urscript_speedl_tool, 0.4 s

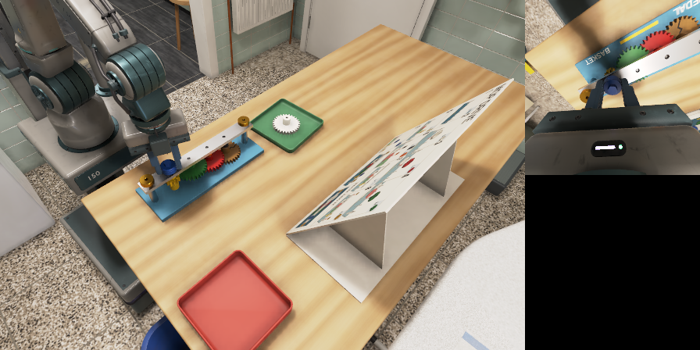R -190 527 448, 1 100 0, 93 -1 36, 30. Base. Camera 617, 1 78 63, 100 -1 0

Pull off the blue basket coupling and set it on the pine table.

speedl(in_tool([0.000, 0.001, -0.047, 0.00, 0.00, 0.00]), a=5)
rq_move(255)
set_base([0.000, 0.000, 0.000])
